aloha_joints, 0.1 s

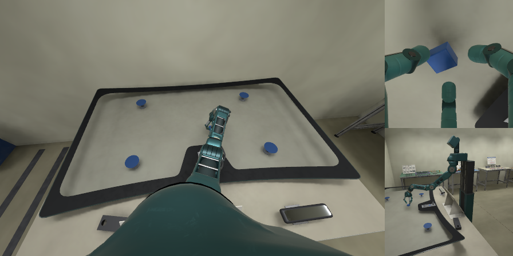R joints 25 43 53 14 -55 166, 639 -221 80, 7 6 -100, -97 23 -5, 50, tips 0 -33 152, 29 17 153, -29 17 152. Torso joints 724. Base. Camera 104 -9 791, 60 -7 -79, -12 -99 0
[0.433, 0.751, 0.927, 0.239, -0.957, 2.904, 0.34, 0.000, -0.033, 0.152, 0.029, 0.017, 0.153, -0.029, 0.017, 0.152, 0.724, 0.000, 0.000, 0.000]

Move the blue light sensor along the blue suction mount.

[0.429, 0.765, 0.828, 0.248, -0.879, 2.885, 0.34, 0.000, -0.033, 0.152, 0.029, 0.017, 0.153, -0.029, 0.017, 0.152, 0.724, 0.000, 0.000, 0.000]
